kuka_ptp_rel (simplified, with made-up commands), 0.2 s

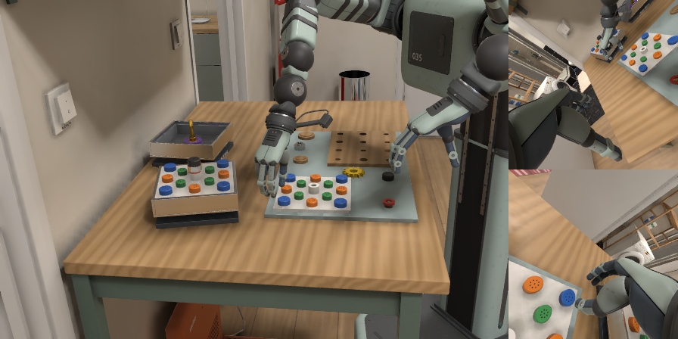R joints 110 -2 49 80 29 3 -36, 566 73 63, 0 -1 -100, 82 57 -1, 36, tips 13 15 104, 20 63 105, 5 63 105, -8 34 55. L joints 143 0 -59 124 -68 -7 -49, 415 340 182, 1 0 -100, -90 44 -1, 81, tips 13 10 103, 18 -89 104, 3 -89 105, -11 -90 102. Torso joints 734. Base. Camera 1006 1014 563, -35 -84 -40, -91 41 -5

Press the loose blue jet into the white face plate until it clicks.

R: PTP_REL {A1 -1.98, A2 -1.97, A3 -0.50, A4 -2.10, A5 -0.43, A6 0.66, A7 0.22}
R: GRIP(35.3)
L: PTP_REL {A1 0.00, A2 -0.04, A3 0.01, A4 0.05, A5 0.01, A6 0.03, A7 -0.01}
